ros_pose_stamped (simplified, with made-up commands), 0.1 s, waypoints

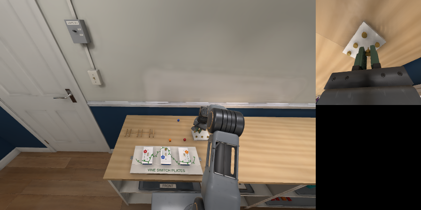R 569 -151 76, 1 0 -100, 64 77 0, 14. Base. Camera 27 167 731, 80 0 -60, 1 -100 0
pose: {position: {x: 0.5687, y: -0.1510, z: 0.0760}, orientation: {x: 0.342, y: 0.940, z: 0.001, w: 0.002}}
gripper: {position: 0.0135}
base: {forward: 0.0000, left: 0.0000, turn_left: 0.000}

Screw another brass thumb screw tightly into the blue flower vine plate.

pose: {position: {x: 0.5227, y: -0.0934, z: 0.0855}, orientation: {x: 0.255, y: 0.967, z: 0.000, w: 0.001}}
gripper: {position: 0.0000}
